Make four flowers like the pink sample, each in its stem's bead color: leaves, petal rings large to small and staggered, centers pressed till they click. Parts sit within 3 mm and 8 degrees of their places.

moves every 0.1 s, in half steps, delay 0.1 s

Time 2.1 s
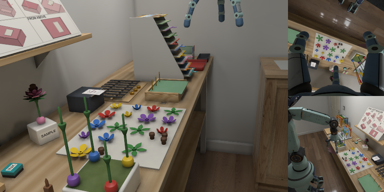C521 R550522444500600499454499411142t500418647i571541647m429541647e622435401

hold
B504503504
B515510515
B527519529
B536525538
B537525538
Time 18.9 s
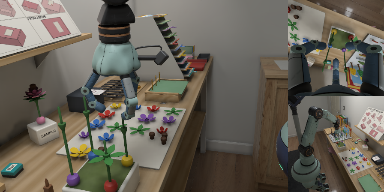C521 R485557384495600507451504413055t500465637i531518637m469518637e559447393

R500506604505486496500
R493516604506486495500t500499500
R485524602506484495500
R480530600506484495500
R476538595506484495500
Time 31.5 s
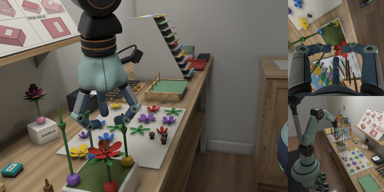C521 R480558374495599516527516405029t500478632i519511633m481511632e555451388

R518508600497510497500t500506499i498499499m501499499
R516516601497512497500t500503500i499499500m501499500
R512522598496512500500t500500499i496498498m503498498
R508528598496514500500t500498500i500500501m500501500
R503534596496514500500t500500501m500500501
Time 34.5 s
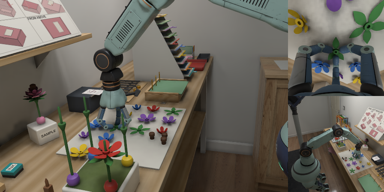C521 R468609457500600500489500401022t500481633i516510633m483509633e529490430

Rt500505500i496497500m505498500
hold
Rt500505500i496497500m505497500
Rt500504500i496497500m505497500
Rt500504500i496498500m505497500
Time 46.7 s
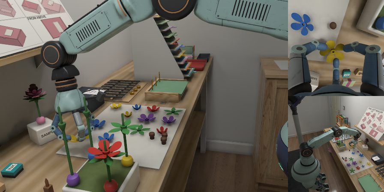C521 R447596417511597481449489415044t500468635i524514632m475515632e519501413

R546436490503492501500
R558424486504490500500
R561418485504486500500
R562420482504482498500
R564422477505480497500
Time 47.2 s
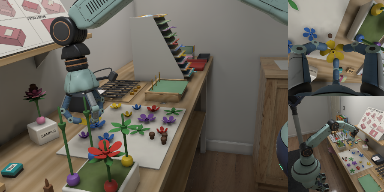C521 R460577413512598485458491410044t500468635i524514632m475515632e531475410

R564424472506480499500
R564428466504480500500
R565432459504480500500
R559446442504482500500
R548464427504484500500
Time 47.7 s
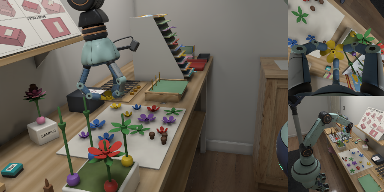C521 R478557404512599492476495403044t500468635i524514632m475515632e549455402

R521488417504486500500
R495508418504490498500
R480514439501494497500
R481510463
R488504484498500501500
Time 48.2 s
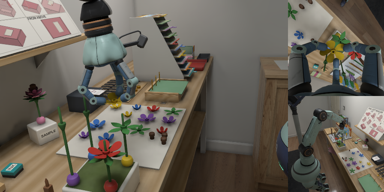C521 R480556385514599496485498401044t500468635i524514632m475515632e548455395

hold
hold
hold
hold
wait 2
R515504493
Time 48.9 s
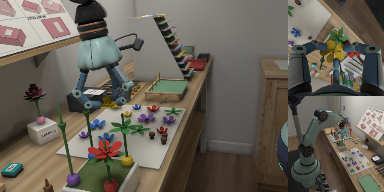C521 R479557384513599496485498401044t500468635i524514632m475515632e548455394

R528508489
R530508488
R526506490
R515508493
R505510497
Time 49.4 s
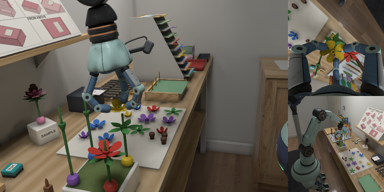C521 R486558382513599496485498401044t500468635i524514632m475515632e552452394

R500512500
R500514500
R500520500
R500528500
R500532500
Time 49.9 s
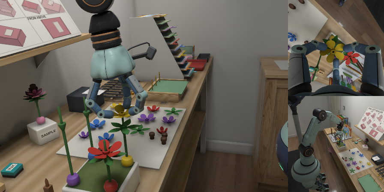C521 R486563381513599496485498401044t500467635i524514632m475515632e550454394

R500528500501500502500
R500516500
hold
hold
hold
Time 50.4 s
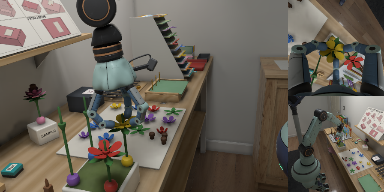C521 R486568381512599496485498401044t500468635i524514632m475515632e548455393

R500498500t500501499
Rt500501500i502501501m499500501
R500496500t500498502i505503504m496502504
R500494500t500497502i507504505m494503505
R500486500i506503504
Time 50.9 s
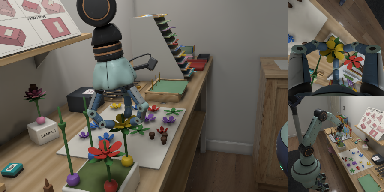C521 R486567382512599496485498401046t500467635i525515633m474515634e549455393

R500476500t500502499i496498497m504497497
R500462504t500514496i491494496m510494496
R501454517i491495496
R504472551500502500500t500509498i494497499m506496499
R504498584501504502500t500501499i495497499m505497499
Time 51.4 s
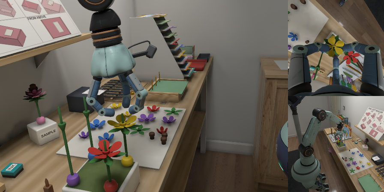C521 R486558384512599496485498401033t500478633i522513633m478512633e553451396

R503524596502506504500t500501500i496497500m505498499
R504542593502508504500t500504499i499499499m502499499
R506556590503510505500t500507498i497499498m503498497
R505562586503510505500t500500499i498499499m502499499
R505566582504510505500t500500499i495497498m505497498
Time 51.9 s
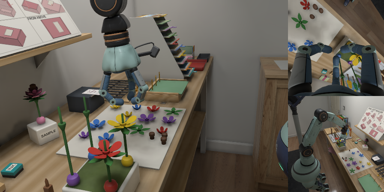C521 R487568409508600496478498403022t500483631i517510631m483509631e551454405

R503570578505510506500t500499501i500500501m500500501
R502570576503510507500t500503500i498499499m502499499
R504570575503510505500t500500501i502501502m498501502
R505570577504510505500t500499501
R505572577504508505500
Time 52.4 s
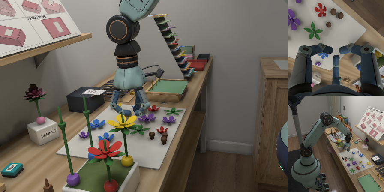C521 R488587431503600498468499405019t500482632i516509632m485509631e543463416

R503568573504506505500
R503558569503506505500
R503542554
R503526534
R500512515
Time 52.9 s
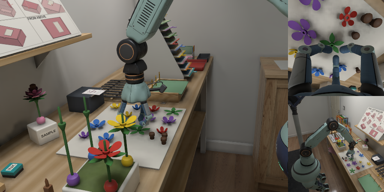C521 R489603448500600499464499407022t500481632i517510633m484509632e538473426

R500504504502500499500
hold
hold
hold
R500508500500504500500
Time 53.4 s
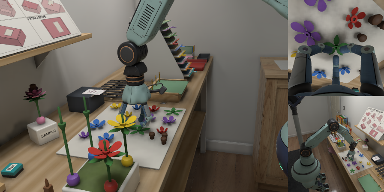C521 R489604450500600500464500407022t500481632i517510633m484509632e538473426

R500518500500508500500
R498520501500508500500
R497518499500506500500
R499518498
R500516500
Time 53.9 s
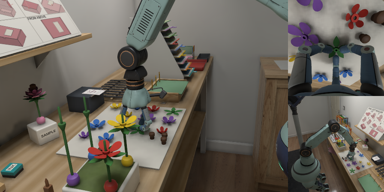C521 R489608450500600500459500409022t500481632i517510633m484509632e536476427

hold
hold
Rt500505500i496498500m504498500
hold
Rm504498500
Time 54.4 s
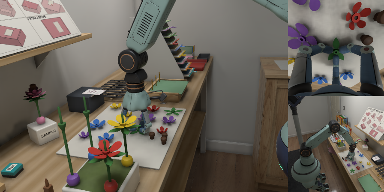C521 R489609450500600500459500409015t500485632i514508632m486508633e536477427

R500502500t500504500i496498500m504498500
Rm504498500
Rt500501500i496498500m500500501
Rt500500499i499499499m502499498
Rt500501499i497498498m503498497
Ri498499498
hold
R500500500
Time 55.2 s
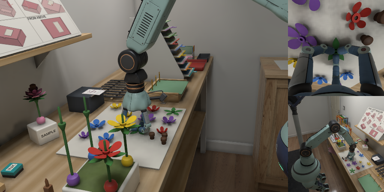C521 R489609450500600500459500409010t500487632i511506632m489506632e536477427

R500492500t500501499
R500482500
R500468500t500502499i498499499
R500456500m502498499
R500458500
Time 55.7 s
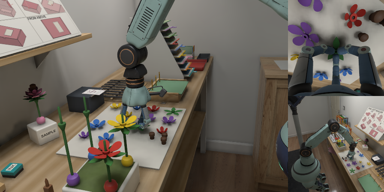C521 R489604450500600500459500409009t500487632i511506632m490506632e537474427

R500468500i498498499
R500482500
hold
hold
hold
R490484483
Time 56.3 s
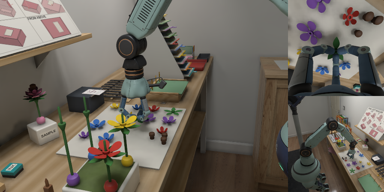C521 R489598450500600500459500409009t500487632i511506632m490506632e540470425

R480464461
R472444445
R466430436502502499500
R465422435502504499500
R466420436502504499500
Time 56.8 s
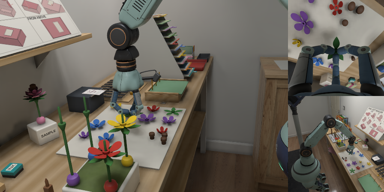C521 R482585437500600501458501409009t500487632i511506632m490506632e543463415

R466418436
R465420435502502499500
R465422435502502499500
R464424433502504499500
R461428430
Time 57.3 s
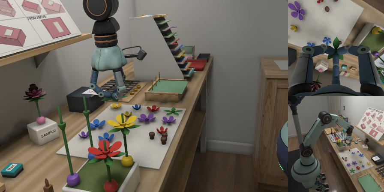C521 R472563419501600503455503411009t500487632i511506632m490506632e547457405

R460434428501502497500
R458448423
R459466422500502500500
R468484440
R480496461
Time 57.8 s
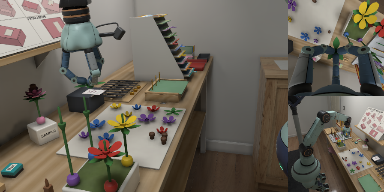C521 R462548399502600505454505412009t500487632i511506632m490506632e543460397

R489502481
hold
hold
Rt500503498i499497498m502499499
hold
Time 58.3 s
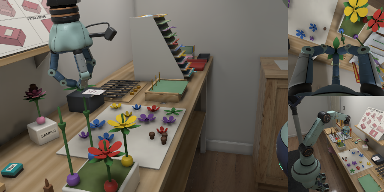C521 R460549395502600504454505412009t500487632i511506632m490506632e541461396

hold
hold
R508504488
R514508478
R515508475499500498500
